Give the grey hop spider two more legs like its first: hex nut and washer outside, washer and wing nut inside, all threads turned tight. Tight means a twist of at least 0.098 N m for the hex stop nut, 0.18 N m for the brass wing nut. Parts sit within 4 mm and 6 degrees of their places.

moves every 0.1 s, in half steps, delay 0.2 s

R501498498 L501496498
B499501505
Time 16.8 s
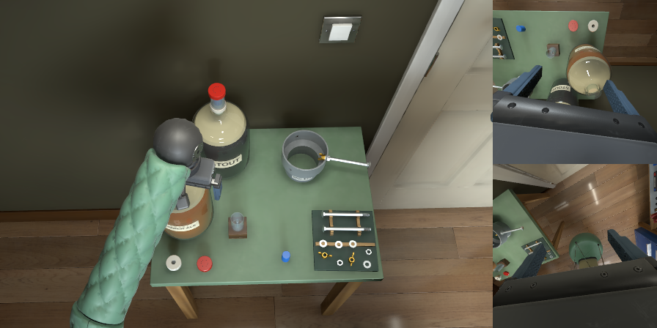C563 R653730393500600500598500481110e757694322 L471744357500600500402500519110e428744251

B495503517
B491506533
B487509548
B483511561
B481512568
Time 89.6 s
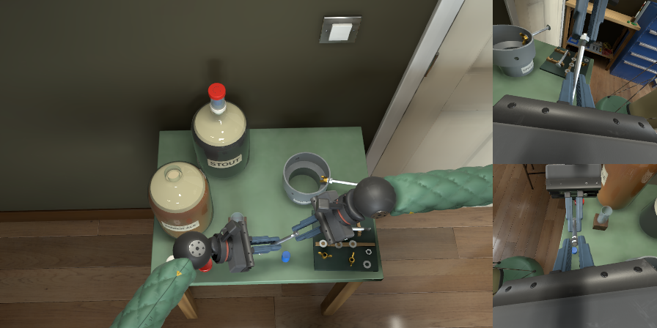C563 R531776343431571486466486593013e695743357 L522788341592534519520500402008e413756219

R501496498551450510509e494502502
R501496498569432513500
R502496499573424514500
R504496499577420515500
R504498499580418516500e492508500
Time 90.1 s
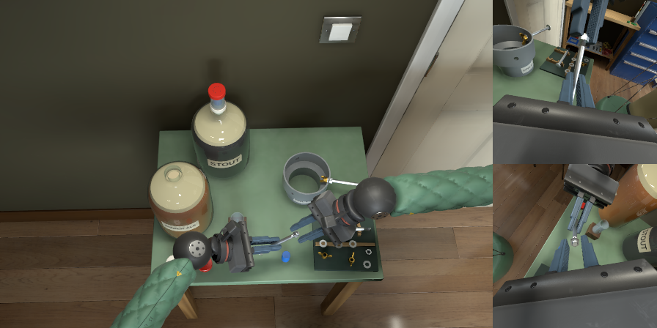C563 R531775343431571487439453564022e695742357 L522788341592534519520500402008e413756219

R503498497578420517500
R501496498578420517500
R501498498580420516500
R501496498580420516500e490504501
R501496498577420515500
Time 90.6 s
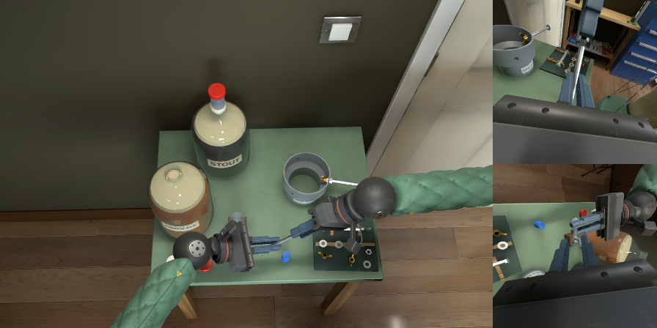C563 R531775343431571486435431469022e695744357 L522788341592534519520500402008e413756219

R504496499577422515500
R504498499580420516500
R502496499578420517500
R501496498578420517500e490506501
R501498498577420515500
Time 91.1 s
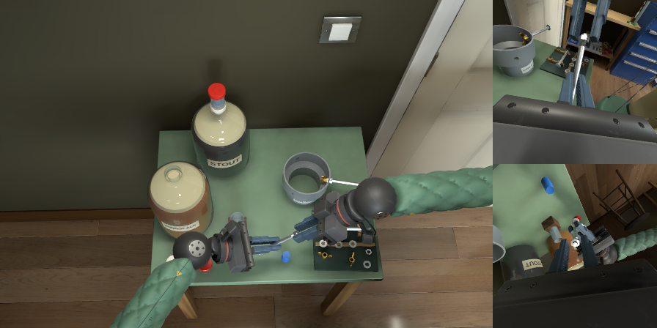C563 R531775343431571487493475403022e695744357 L522788341592534519520500402008e413755219

R503496497577420515500
R501496498577420515500
R502496499578420517500e496504501
R502498499578420517500
R504496499580420516500
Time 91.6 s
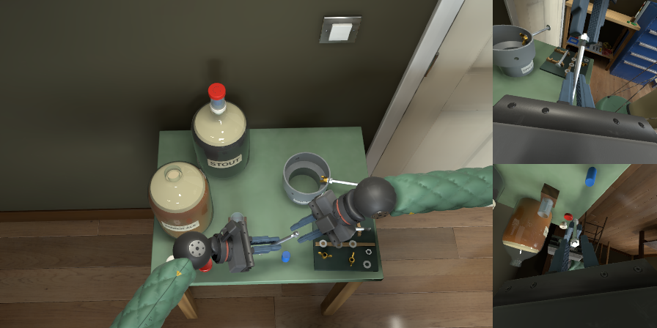C563 R531775343431571486557542430022e695745357 L522788341592534519520500402008e413756219

R503498497577422515500
R503496497577420515500
R501496498577420515500
R501496498577420515500e494504502
R501498498578420517500
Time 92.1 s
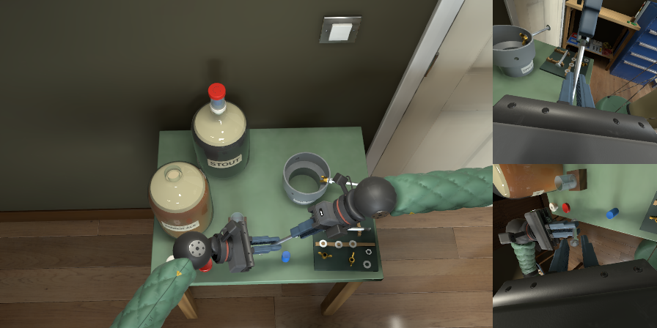C563 R531775343431571486567570523022e695746357 L522788341592534519520500402008e413756219

R502498499571428515500
R504498499562436513478
R503496497522476504500
R501496498476526495500e494500502
R501496498442560488500
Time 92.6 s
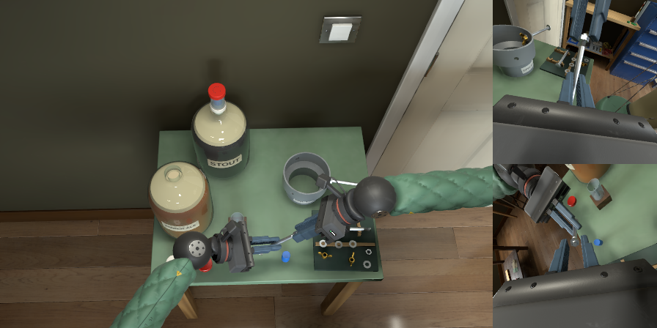C563 R531775343431571486522539589022e695746357 L522788341592534519520500402008e413756219

R501498498427576486500
R502498499423580485500e496502501
R502498499423580485500
R502496499423580485500
R501496498423580485500
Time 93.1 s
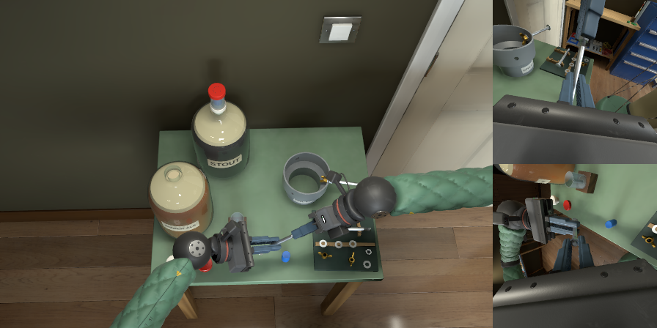C563 R531775343431571486565570531013e695745357 L522788341592534519520500402008e413756219

R501498498420582484500
R501498498420582484500e494498502
R502498499422582483500
R502498499422582483500
R501498498421582486500
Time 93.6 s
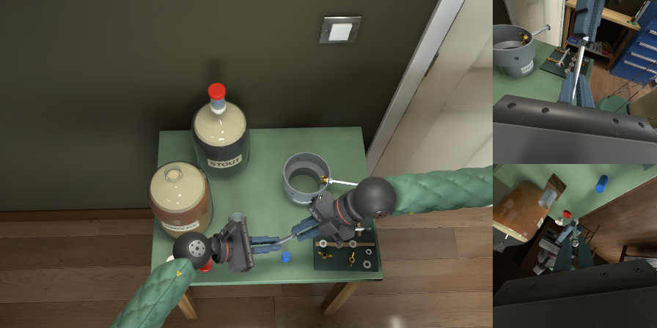C563 R531775343430571486561547436013e695745357 L522788341592534519520500402008e413756219

R501498498423580485500
R502498499423580485500e494500502
R502498499423580485500
R501498498423580485500
R501496498420582484500
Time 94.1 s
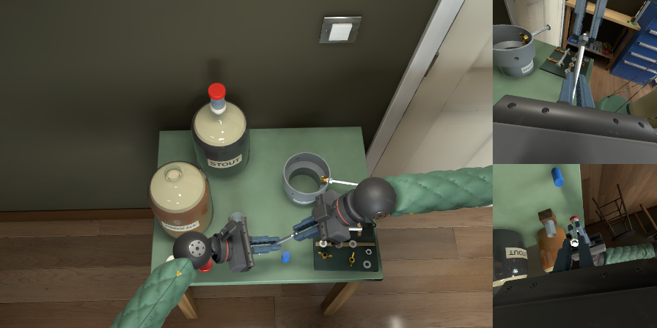C563 R531775343430571487499480402013e695744357 L522788341592534519520500402008e413756219

R501498498422580483500
R501498498421580486500e496500501
R501498498421582486500
R503498497423580485500
R501498498422580483500
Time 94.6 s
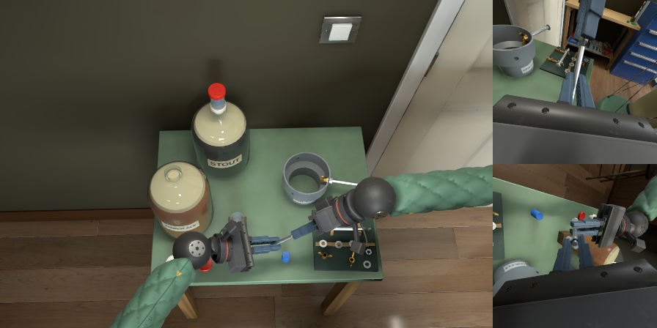C563 R531775343431571486438432462013e695744357 L522788341592534519520500402008e413756219

R501498498423578485500
R501496498423580485500
R501498498423580485500e494498502
R501496498425576485500
R501498498431570487500
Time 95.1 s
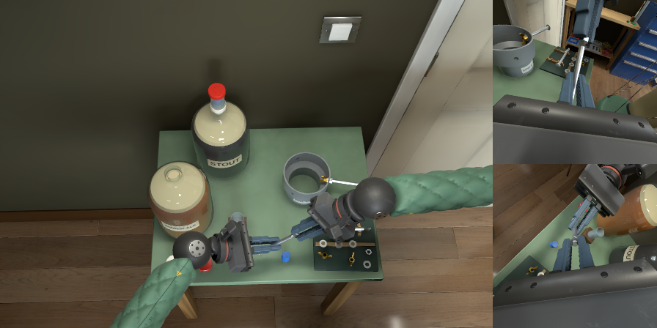C563 R531775343431571487436449557013e695743357 L522788341592534518520500402008e413756219

R501498498454550491500
R502498499478524496500
hold
hold
R501496498504496501510
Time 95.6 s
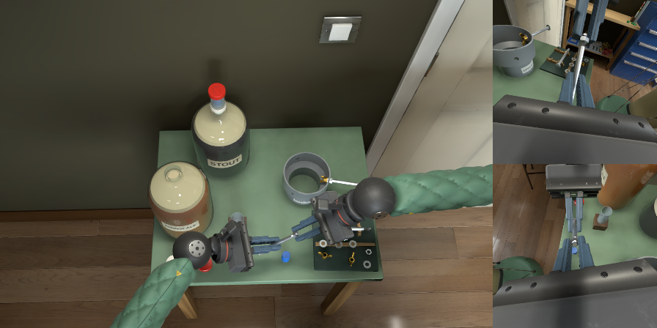C563 R531775343431571486467486593013e695742357 L522788341592534519520500402008e413756219

R501496498524476505509
R501498498546452509500
R502498499564434512500
R502496499575422515500e496506501
R503496497578420517500
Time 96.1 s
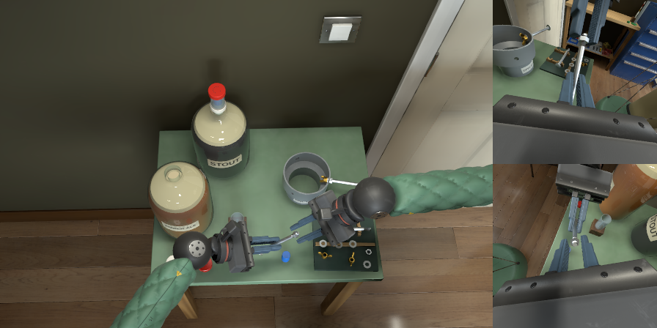C563 R531775343431571486447464577022e694743357 L522788341592534519520500402008e413756219

R503496497577422515500
R501498498578420517500
R502498499580420516500
R504498499580420516500e498504501
R503496497577420515500
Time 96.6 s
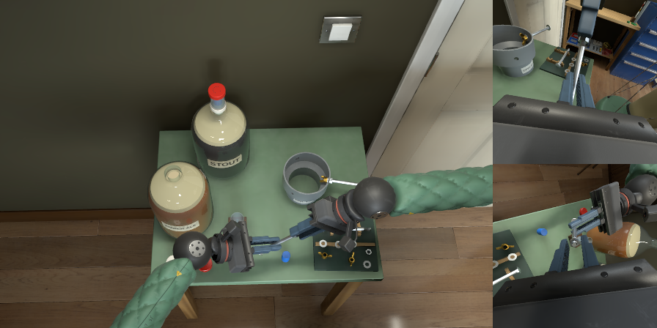C563 R531775343431571486430430488022e694744357 L522788341592534519520500402008e413756219

R501496498577420515500
R501498498578420517500
R502498499578420517500
R502498499578420517500e496502501
R501496498580420516500
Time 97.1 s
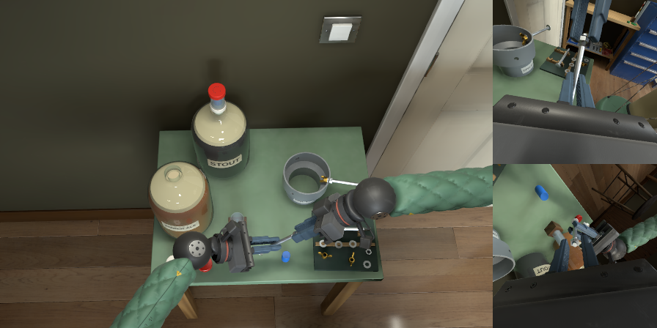C563 R531776343431571487478462410022e695744357 L522788341592534519520500402008e413756219

R501496498580418516500
R503496497579418514500
R504498499580420516500
R502496499578420517500
R501496498578420517500e490504501
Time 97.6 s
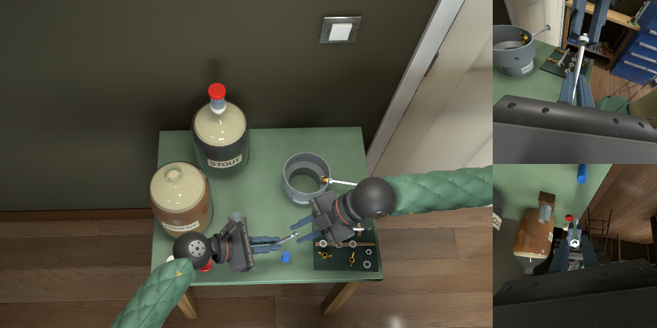C563 R531775343431571486548530417022e695744357 L522788341592534519520500402008e413756219

R501496498577420515500
R503498497580420516500
R503498497580420516500
R502496499577422515500
R502496499577420515500
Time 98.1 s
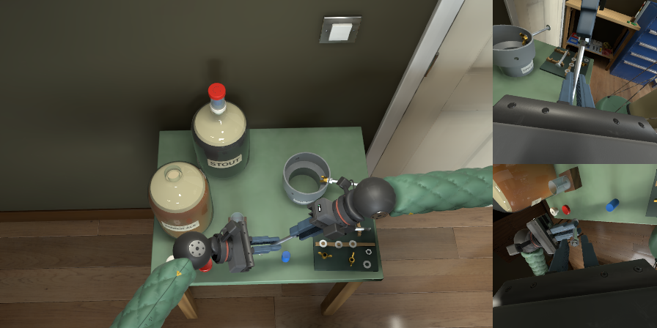C563 R531776342430571486571570503022e695745357 L522788341592534519520500402008e413756219

R501498498577418515500e494506502
R503498497573426514500
R502496499564436512478
R504496499522478504500
R501496498474526495500
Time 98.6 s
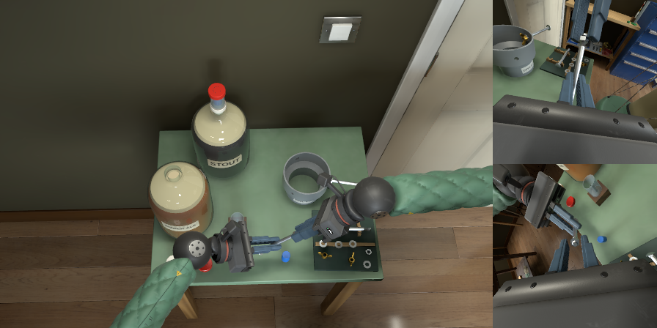C563 R531775342431571486530545584022e694746357 L522788341592534519520500402008e413756219

R501498498440560488500e496504501
R501498498427574486500
R501498498423580485500
R501498498423580485500
R502496499420582484500e494500502
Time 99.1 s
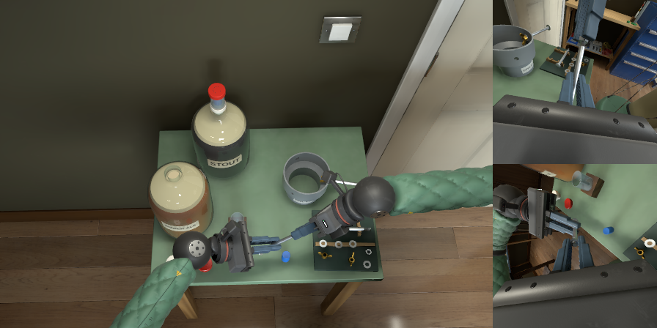C563 R531775343431571486557566550013e694745357 L522788341592534519520500402008e413756219

R502496499423580485500
R501498498423580485500
R501498498423580485500
R501498498423580485500
R502496499422582483500e494500502
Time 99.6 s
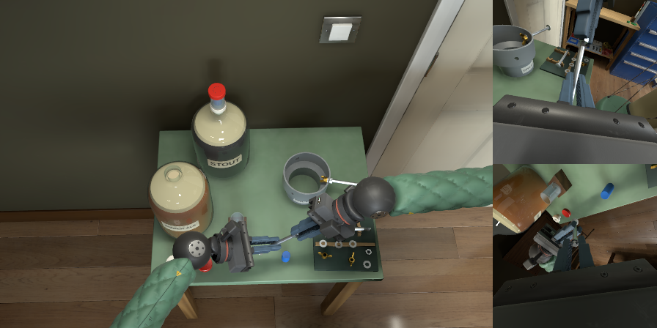C563 R531776343431571486567557453013e695745357 L522788341592534519520500402008e413756219

R502496499423580485500
R501498498423580485500
R501498498423580485500e494498502
R501496498425580485500
R501496498420582484500
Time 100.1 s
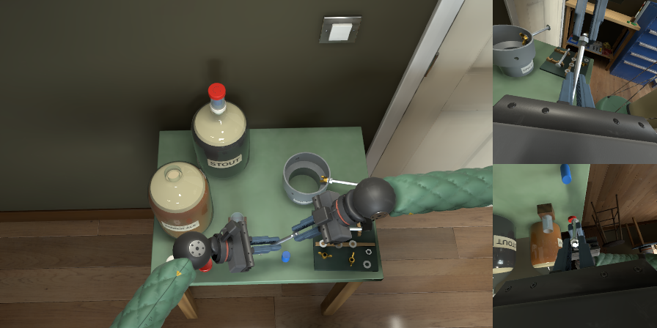C563 R531776343431571486513494401013e695745357 L522788341592534519520500402008e413756219

R501498498423580485500
R502498499423580485500
R502498499423580485500e496504501
R502498499423580485500
R501498498422580483500
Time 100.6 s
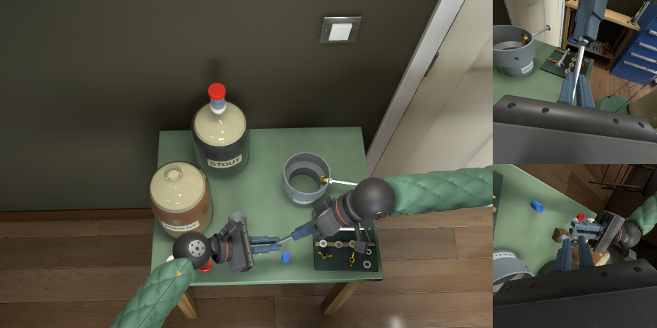C563 R531776343431571487446437444013e694744357 L522788341592534519520500402008e413756219

R501498498422582483500e492502502
R501498498423580485500
R502498499421580486500e496500501
R502496499420582484500
R501496498427576484500
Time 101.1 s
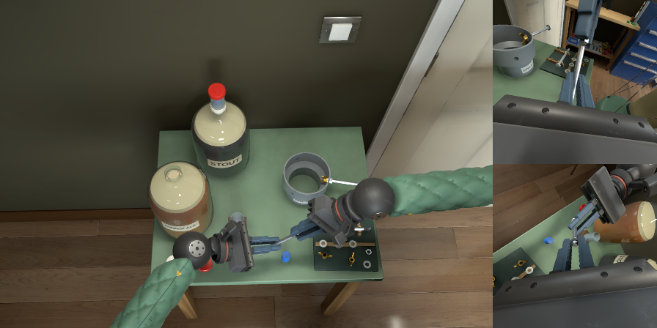C563 R531776342431571486431440540013e694744357 L522788341592534519520500402008e413756219

R501498498436566488500
R502498499454548493500
R504498499478522496500
hold
R501498498500500500500
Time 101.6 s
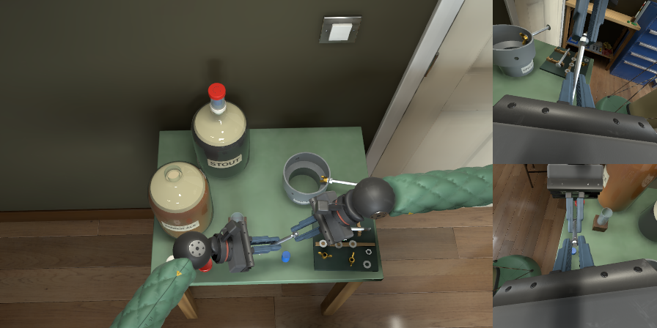C563 R531776343431571486466485593013e694743357 L522788341592534519520500402008e413756219

hold
R501496498500500500510
R502496499516484504509
R502498499540460507500
R503498497560440512500
R503496497571428515500e496502501
R501496498575422515500
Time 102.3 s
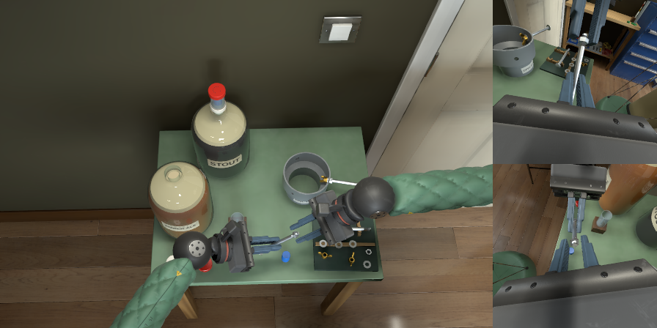C563 R531776343431571486455473585022e694743357 L522788341592534519520500402008e413756219

R502496499577420515500
R502498499580420516500
R502498499580420516500
R503498497577422515500e492506500
R503496497577420515500
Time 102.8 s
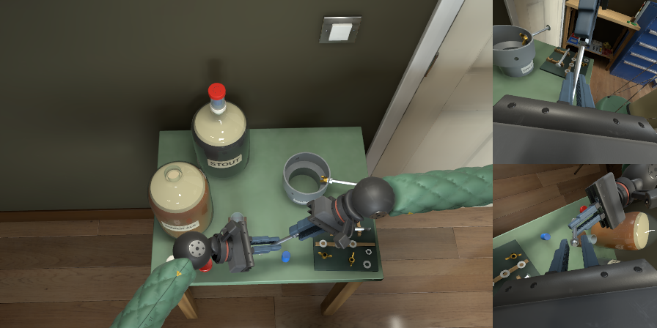C563 R531776343431571487428431506022e694744357 L522788341592534519520500402008e413756219

R501496498578418517500
R501498498578420517500e496506501
R502496499580420516500
R504496499580420516500
R501496498578418517500
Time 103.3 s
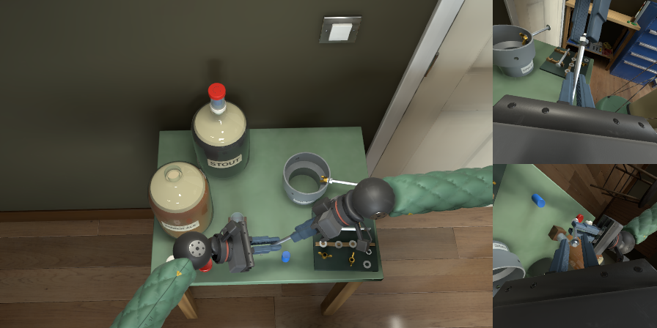C563 R530776343431571487466451420022e694744357 L522788341592534519520500402008e413756219

R501498498577420515500
R501498498577422515500
R503496497580420516500e492504500
R504496499578420517500
R502496499580418516500
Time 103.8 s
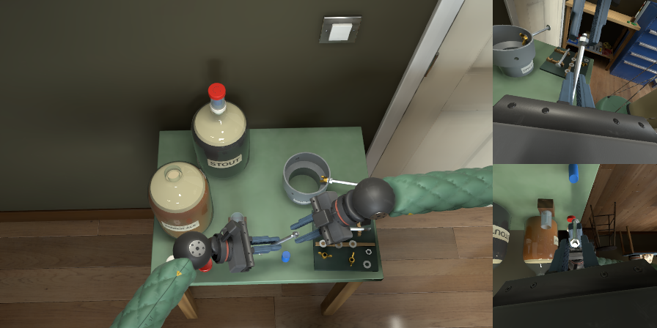C563 R530776343431571487536518409022e694745357 L522788341592534519520500402008e413756219

R501498498577420515500
R501496498579420514500e492502502
R503498497577420515500
R503498497580418516500
R502496499578420517500
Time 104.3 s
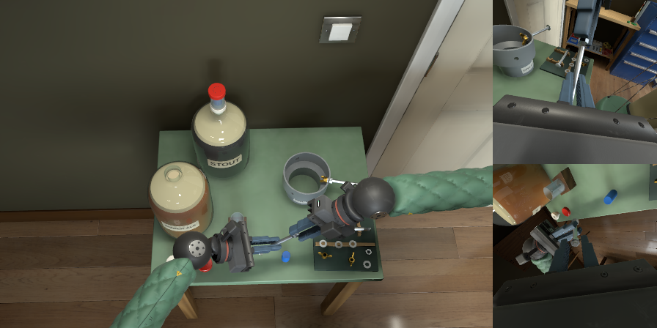C563 R530776343431571486572568484022e694745357 L522788341592534519520500402008e413756219

R502496499578420517500e490504501
R501498498575424515500
R503498497569430513500
R503498497542456508478
R502496499493506498500
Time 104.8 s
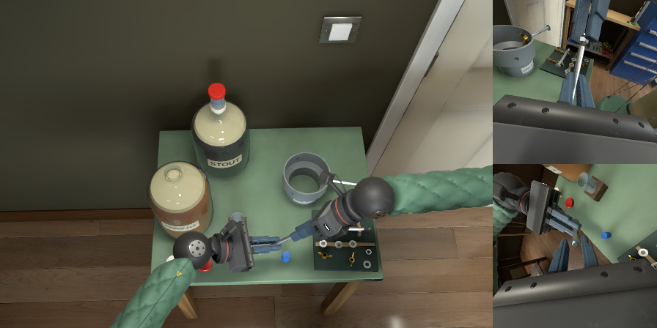C563 R530776343431571486540554575022e694745357 L522788341592534519520500402008e413756219

R502496499454550491500
R502496499431572487500e496500501
R501498498423578485500
R501496498423578485500
R501498498423580485500
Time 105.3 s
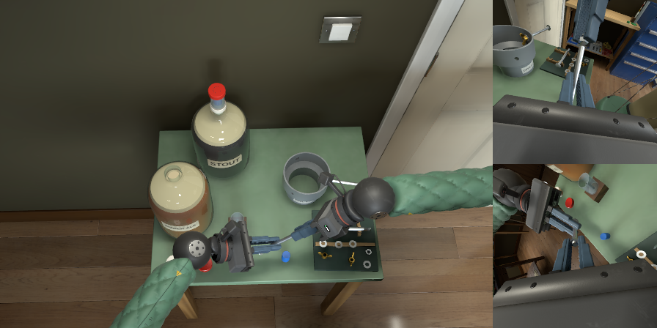C563 R530776343431571486549560563013e694746357 L522788341592534519520500402008e413756219

R502496499420582484500
R502498499423580485500e496502501
R502498499423580485500
R501498498423580485500
R501496498422580483500
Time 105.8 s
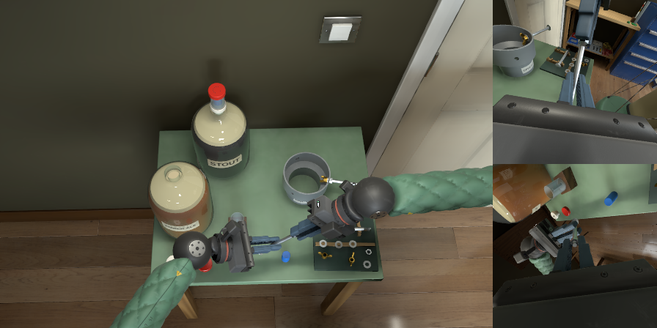C563 R530776343431571486571563469013e694745357 L522788341592534519520500402008e413756219

R502496499423580485500e496502501
R502498499423580485500
R504498499421582486500
R501498498423580485500e494500502
R501498498420582484500
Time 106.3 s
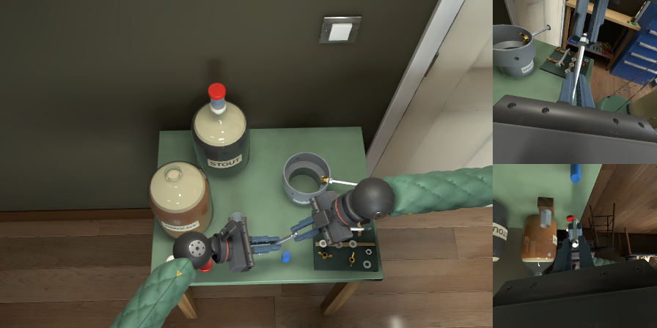C563 R530776343431571486526506404013e694745357 L522788341592534519520500402008e413756219

R501496498422580483500
R501496498420582484500
R502498499423580485500
R504498499423580485500
R503498497423580485500e496500501
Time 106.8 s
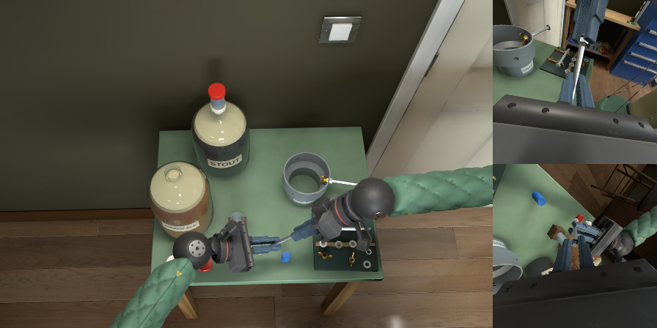C563 R530776343431571487456444430013e694744357 L522788341592534519520500402008e413756219

R501496498423580485500
R501496498422580483500
R501498498422580483500
R501498498423580485500
R502498499425578487500e496500501
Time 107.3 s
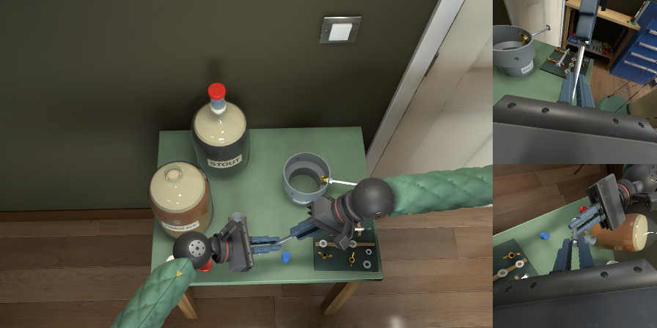C563 R530776342431571487428435523013e694744357 L522788341592534519520500402008e413756219

R504496499430572487500
R503496497445556489500
R501496498469532494500
hold
hold
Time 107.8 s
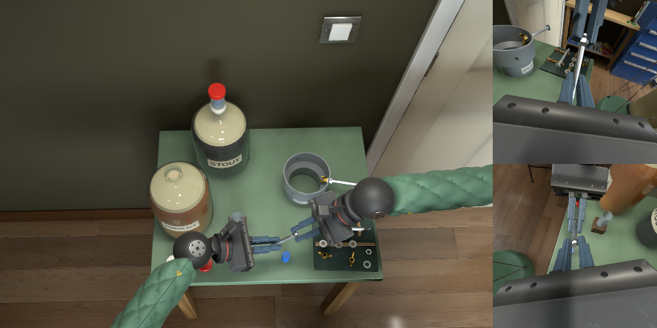C563 R530776342431571486462481590013e694743357 L522788341592534519520500402008e413756219

R502498499524476505510
R502498499549450511509
R503498497567432514500
R503496497575424515500
R501496498577422515500e494502502
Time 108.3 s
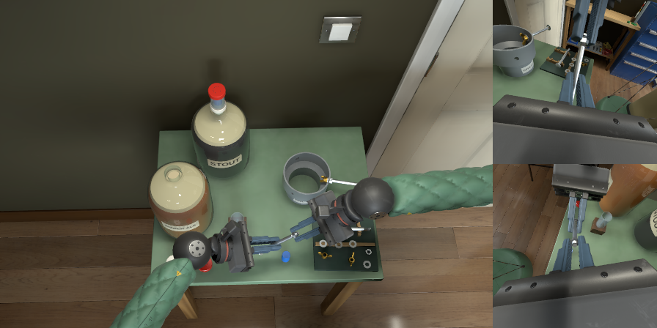C563 R530776343431571486452470582021e694744357 L522788341592534519520500402008e413756219

R502496499580420516500
R502496499580418516500
R504498499580418516500
R501498498580420516500e496502501
R501498498580420516500
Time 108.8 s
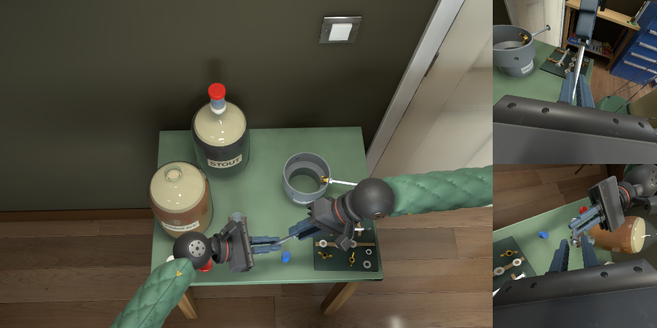C563 R530776343431571487428430499022e694744357 L522788341592534519520500402008e413756219

R501496498577420515500
R504498499579418514500
R502496499578420517500
R502496499578420517500
R501496498580418516500e496506501
